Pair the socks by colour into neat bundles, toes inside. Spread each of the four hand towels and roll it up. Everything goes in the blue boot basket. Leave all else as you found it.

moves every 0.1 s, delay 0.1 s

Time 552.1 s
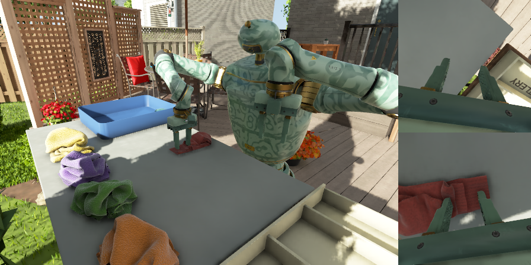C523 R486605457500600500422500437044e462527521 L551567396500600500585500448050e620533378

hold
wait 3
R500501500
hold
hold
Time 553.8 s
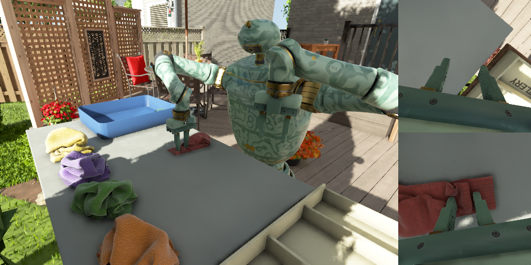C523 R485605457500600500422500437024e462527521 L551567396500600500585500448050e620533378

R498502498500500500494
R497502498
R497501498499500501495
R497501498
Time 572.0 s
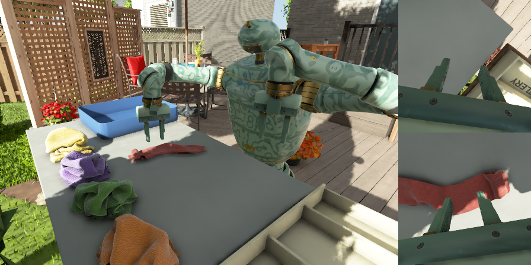C523 R465589445500600500408500461042e460538518 L551567396500600500585500448050e620533378

R533497509500512500500
R533502507501513500500
R533504505501513499500
R533504505500512499500
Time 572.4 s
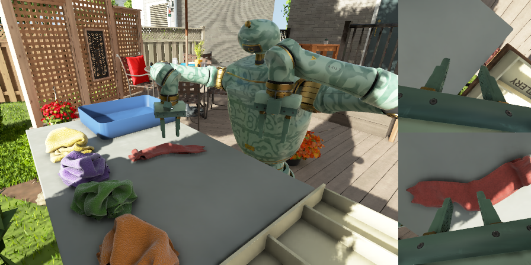C523 R479589449500600500402500479042e460539518 L551567396500600500585500448050e620533378

R532504506500512499500
R532504506500512500500
R533504506500512500500
R530503505500512499500
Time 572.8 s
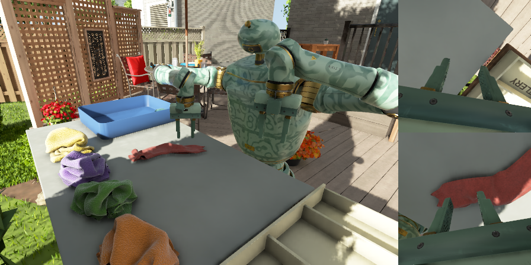C523 R493591452500600500400500497042e461542515 L551567396500600500585500448050e620533378

R518501503
R507500501500502500500
hold
R500500501
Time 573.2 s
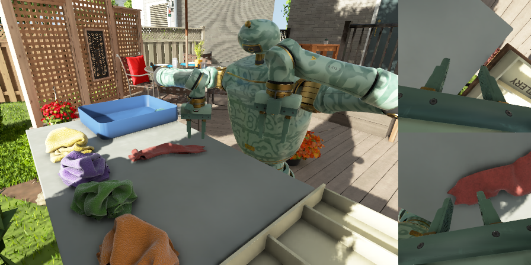C523 R500591452500600500400500506042e461543514 L551567396500600500585500448050e620533378

R500502501
R502510504500496500500
R504519508501492502500
R505524509501491502500
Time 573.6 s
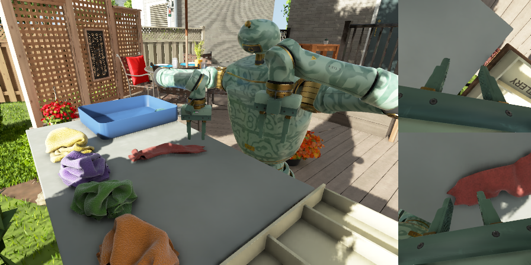C523 R500595454500600500400500502042e461545514 L551567396500600500585500448050e620533378

R505524509500491502500
R503519506
R501513502
R500507501
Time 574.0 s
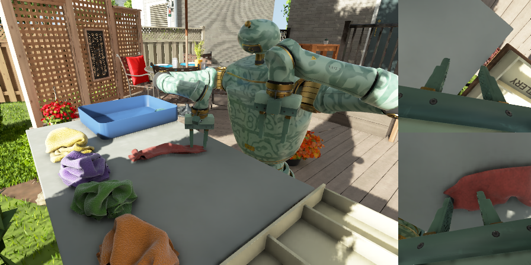C523 R502604456497600500400497492042e461550515 L551567396500600500585500448050e620533378

hold
R500499500500499500500
hold
hold
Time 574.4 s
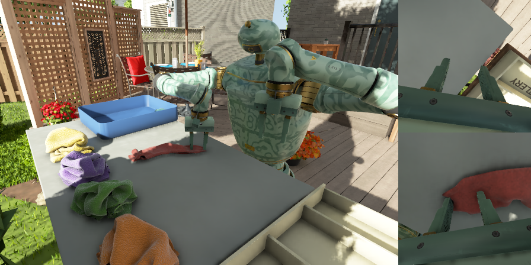C523 R501605456497600500400497491042e461550515 L551567396500600500585500448050e620533378

hold
R501501501
R501502501
R500502500
R500502500
